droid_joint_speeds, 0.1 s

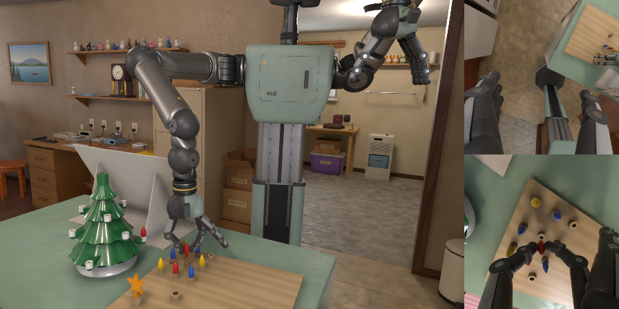R joints 94 38 -126 90 -55 4 34, 543 -263 65, 0 3 -100, -31 95 3, 9, tips 0 -15 144, 23 93 137, 0 12 146, -23 96 135. L joints 151 24 -133 97 -74 52 -121, 511 196 501, 0 0 -100, 0 -100 0, 126, tips 0 76 145, 23 -74 147, 0 -74 147, -23 -74 147. Torso joints 875. Base. Camera 1304 -83 471, -98 -9 -20, -9 100 2

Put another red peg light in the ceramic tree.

[0.34, 0.28, 0.04, 0.32, -0.24, 0.08, -0.18, 1.00, 0.000, 0.000, 0.000, 0.000, -0.026, 0.008, 0.000, -0.010, -0.008, 0.000, -0.024, 0.013, 0.00, 0.00, 0.00, 0.00, 0.00, 0.00, 0.01, 0.00, 0.000, 0.000, 0.000, 0.000, 0.000, 0.000, 0.000, 0.000, 0.000, 0.000, 0.000, 0.000, 0.000, 0.000, 0.000, 0.00]
